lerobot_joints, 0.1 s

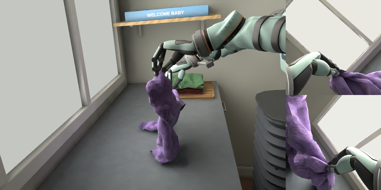R joints 68 29 -57 113 54 -104 99, 505 29 991, 27 8 -96, 92 28 28, 0, tips 13 33 105, 19 43 106, 5 43 105. L joints 33 97 -16 132 54 -57 86, 505 310 1128, 55 -4 -83, -83 6 -55, 0, tips 12 -33 106, 19 -43 106, 4 -43 107. Torso joints 250. Base. Camera 406 958 1290, 21 -92 -32, -98 -20 -9
{"right_j1.pos": 68.5, "right_j2.pos": 29.2, "right_j3.pos": -56.6, "right_j4.pos": 112.9, "right_j5.pos": 54.4, "right_j6.pos": -104.3, "right_j7.pos": 99.3, "right_grip.pos": 0, "right_thumb_x.pos": 13.3, "right_thumb_y.pos": 32.9, "right_thumb_z.pos": 105.0, "right_index_x.pos": 18.6, "right_index_y.pos": 43.2, "right_index_z.pos": 105.8, "right_middle_x.pos": 5.0, "right_middle_y.pos": 42.8, "right_middle_z.pos": 105.4, "left_j1.pos": 32.7, "left_j2.pos": 97.1, "left_j3.pos": -16.0, "left_j4.pos": 132.4, "left_j5.pos": 54.0, "left_j6.pos": -57.4, "left_j7.pos": 86.2, "left_grip.pos": 0, "left_thumb_x.pos": 12.1, "left_thumb_y.pos": -33.4, "left_thumb_z.pos": 106.0, "left_index_x.pos": 18.8, "left_index_y.pos": -43.0, "left_index_z.pos": 105.8, "left_middle_x.pos": 4.0, "left_middle_y.pos": -43.0, "left_middle_z.pos": 106.6, "t1.pos": 249.9, "forward.pos": 0.0, "left.pos": 0.0, "turn_left.pos": 0.0}

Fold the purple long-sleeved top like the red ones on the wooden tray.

{"right_j1.pos": 68.7, "right_j2.pos": 33.3, "right_j3.pos": -54.0, "right_j4.pos": 118.6, "right_j5.pos": 56.3, "right_j6.pos": -107.6, "right_j7.pos": 101.2, "right_grip.pos": 0, "right_thumb_x.pos": 15.5, "right_thumb_y.pos": 59.1, "right_thumb_z.pos": 92.5, "right_index_x.pos": 15.6, "right_index_y.pos": 25.4, "right_index_z.pos": 97.2, "right_middle_x.pos": 3.9, "right_middle_y.pos": 34.6, "right_middle_z.pos": 100.9, "left_j1.pos": 33.4, "left_j2.pos": 96.3, "left_j3.pos": -15.9, "left_j4.pos": 133.5, "left_j5.pos": 53.3, "left_j6.pos": -58.2, "left_j7.pos": 86.6, "left_grip.pos": 0, "left_thumb_x.pos": 16.0, "left_thumb_y.pos": -65.8, "left_thumb_z.pos": 91.3, "left_index_x.pos": 15.0, "left_index_y.pos": -22.9, "left_index_z.pos": 95.7, "left_middle_x.pos": 4.2, "left_middle_y.pos": -31.4, "left_middle_z.pos": 100.0, "t1.pos": 250.9, "forward.pos": 0.0, "left.pos": 0.0, "turn_left.pos": 0.0}
